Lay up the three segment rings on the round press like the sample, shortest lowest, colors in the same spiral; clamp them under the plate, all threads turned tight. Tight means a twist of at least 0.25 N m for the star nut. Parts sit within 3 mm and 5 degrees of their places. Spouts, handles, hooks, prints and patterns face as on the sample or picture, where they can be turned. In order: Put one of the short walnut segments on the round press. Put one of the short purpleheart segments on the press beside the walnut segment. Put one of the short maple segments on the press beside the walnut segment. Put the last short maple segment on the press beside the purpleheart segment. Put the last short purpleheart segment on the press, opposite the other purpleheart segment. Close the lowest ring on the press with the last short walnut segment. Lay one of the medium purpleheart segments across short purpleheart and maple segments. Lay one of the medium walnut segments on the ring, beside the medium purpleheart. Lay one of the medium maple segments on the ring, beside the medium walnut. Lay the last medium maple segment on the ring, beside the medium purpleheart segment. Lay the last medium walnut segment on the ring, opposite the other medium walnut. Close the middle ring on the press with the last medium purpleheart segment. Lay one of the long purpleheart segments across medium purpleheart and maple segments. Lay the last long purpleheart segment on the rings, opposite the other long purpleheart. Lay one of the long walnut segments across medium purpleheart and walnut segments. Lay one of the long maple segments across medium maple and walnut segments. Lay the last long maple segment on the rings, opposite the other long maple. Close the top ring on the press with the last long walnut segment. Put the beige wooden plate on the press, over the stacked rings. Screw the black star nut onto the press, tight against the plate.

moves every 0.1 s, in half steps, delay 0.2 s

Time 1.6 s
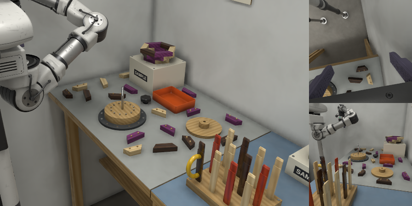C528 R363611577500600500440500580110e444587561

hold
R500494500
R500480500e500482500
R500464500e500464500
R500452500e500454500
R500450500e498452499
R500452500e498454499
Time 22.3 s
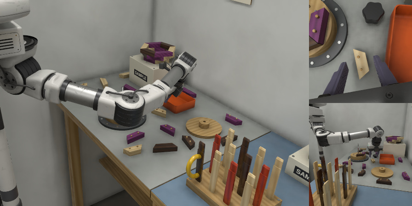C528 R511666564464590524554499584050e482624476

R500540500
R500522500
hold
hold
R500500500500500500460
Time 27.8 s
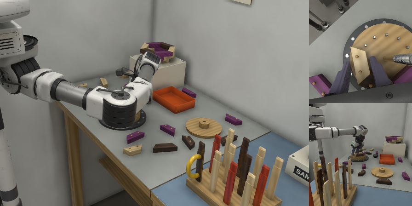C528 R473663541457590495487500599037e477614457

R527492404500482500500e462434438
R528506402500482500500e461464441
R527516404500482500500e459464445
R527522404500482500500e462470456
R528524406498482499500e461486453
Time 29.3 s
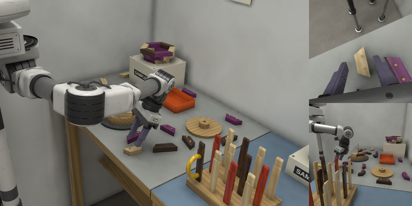C528 R486666493462591482457500590050e459598431

R502540501
R500522500
hold
hold
R500500500500500500460
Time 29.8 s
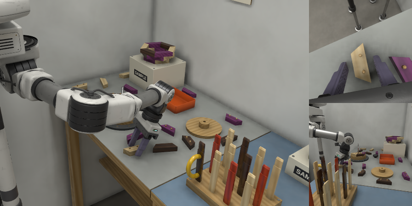C528 R486676493462591482456500590050e460604431

R500500500500500500460
R500500500500500500460
R500500500500500500460
R500500500500500500466
hold
R501496503
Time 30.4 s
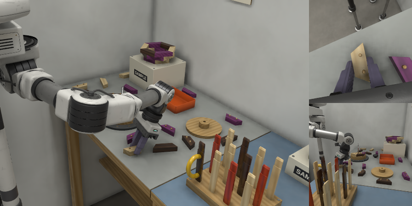C528 R486676493462591482456500590025e460604431

R505472512500502500500
R510446525500504500500
R518440552500508500500
R525448578500510500500
R527458595500512500500
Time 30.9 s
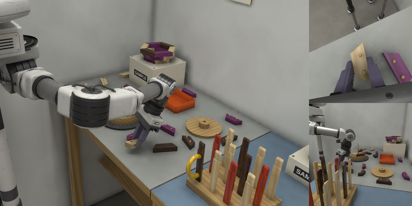C528 R488669497462591483458500591025e461601433

R523462600500512500500
R513466601500512500500
R508470603500510500500
R499474606500510500500
R492476606500512500500
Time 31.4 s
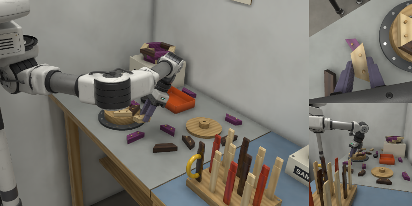C528 R493658523460591486468500595025e473597450

R483480604501512498500
R474484603501512498500e521490572
R462490600500512500500e517492567
R450496593500512500500e513498561
R435508581502510501500e510504550
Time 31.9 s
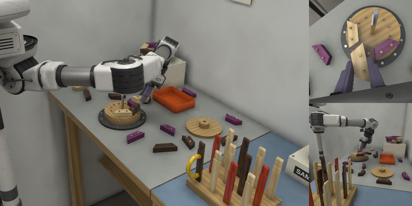C528 R489653551459591490478500597025e482596471

R427518568502510501500
R429530542502510501500
R441536519501508498500
R467524503
R489508499502502501500
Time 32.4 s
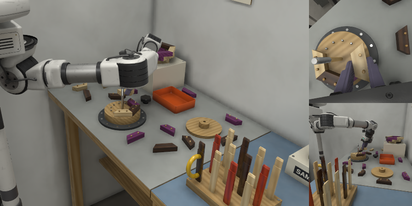C528 R472657568458591495487500599025e484597483

hold
hold
R501512498
R500522496499500502500
R502522492
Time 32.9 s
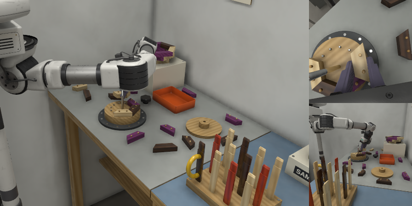C528 R469659568458591496488499599025e484598482

R503518490
R500522491
R499526497
R500518500
hold
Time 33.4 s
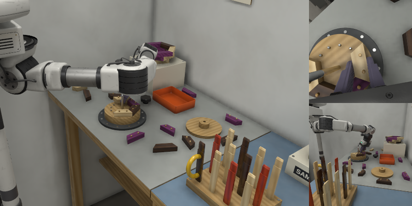C528 R470665566457590496489499599025e484601481

hold
R500500500
hold
hold
hold
R500500500500500500512
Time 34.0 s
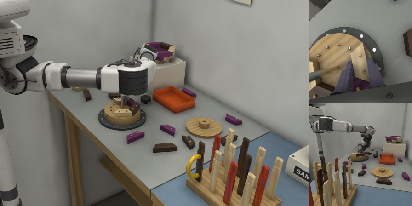C528 R470666566457590496489499599025e484602481

hold
hold
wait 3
R502488501500502500500
R504458500500508500500
R520434497501518498500
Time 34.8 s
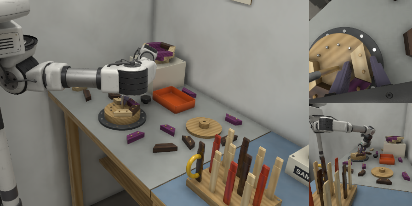C528 R470666566457590496489499599037e484602481

R550430490501528498500
R580446480500536500513
R597476469499538502500
R600502459500538500500
R597518451500540500500
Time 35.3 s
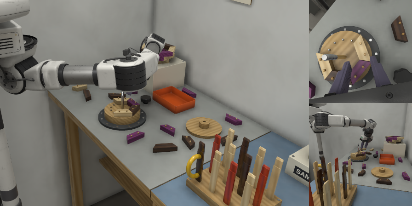C528 R479652564458591504508499600037e483596475

R593526442500540500500e486510452
R586532434501538498500e484510449
R578536428499538497500e482512448
R570538421498540499500e480518447
R561538421498538499500e477514448
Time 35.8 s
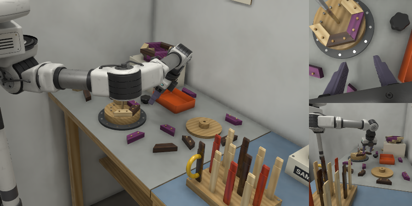C528 R505656550462590519542499591050e480598463

R545534426500532500500
R528524442501524498500
R511514470
hold
hold
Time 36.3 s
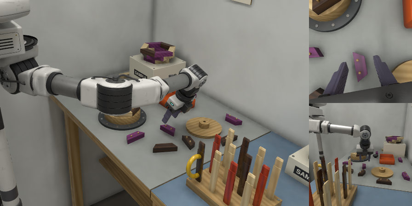C528 R519665531470591530568499573050e474602450

hold
R500524500499500502500
R500546500
R499552502
R499540502
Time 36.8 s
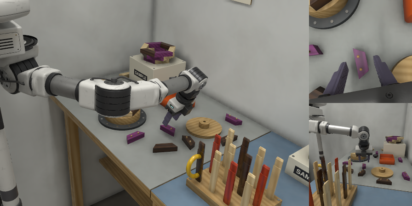C528 R519667530470591530569499572050e474603450

R500522500
hold
hold
R500500500500500500460
R500500500500500500460
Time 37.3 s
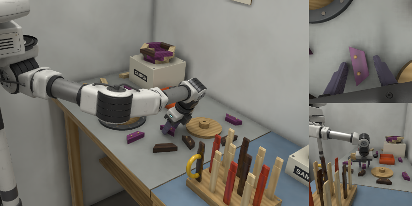C528 R519676530470591530569499572050e474608451

R500500500500500500460
R500500500500500500460
R500500500500500500466
hold
R500494500
R496468498
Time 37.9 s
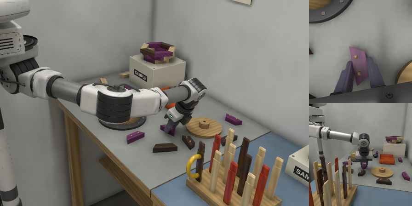C528 R519676530470591530569499572025e474608451

R490440497500502500500
R469424495500504500500
R445422494500506500500
R427432494500506500500
R414446496501506503500
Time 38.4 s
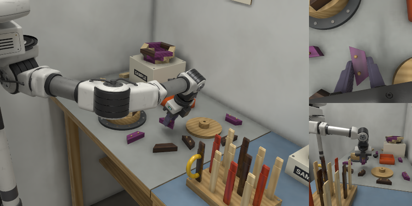C528 R516666530470591530570499571025e472602447

R405460501501506503500
R402468506500508500500e459462461
R400476511500506500500e463464467
R399482517501506503500e470472475
R401492526501506503500
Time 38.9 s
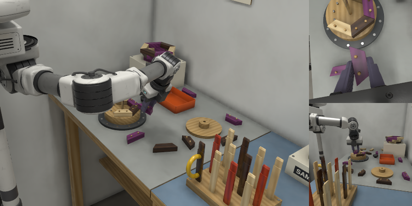C528 R493652529473591531575499567025e462591435

R404500534500506500500
R410514544500506500500
R420526551501506503500
R446540548501506503500
R473546540500504500500
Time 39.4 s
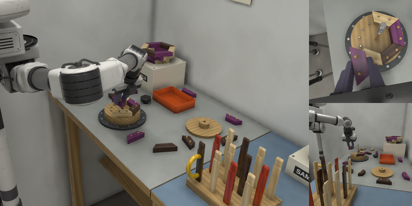C528 R467652537474591533578500562025e457585433

R490532524
hold
hold
hold
hold
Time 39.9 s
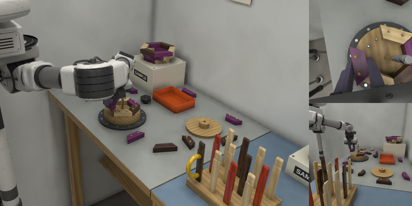C528 R459660546474591533580501560025e464586439

R502510501
R504520502502502501500
R507522504
R509520505
R504522505
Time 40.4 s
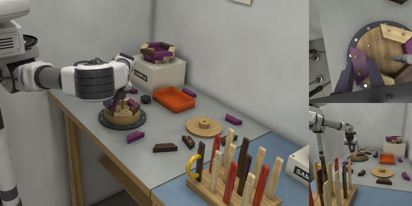C528 R460662546474591534580500560025e464587439

R501524503
R500518500
hold
hold
R500500500
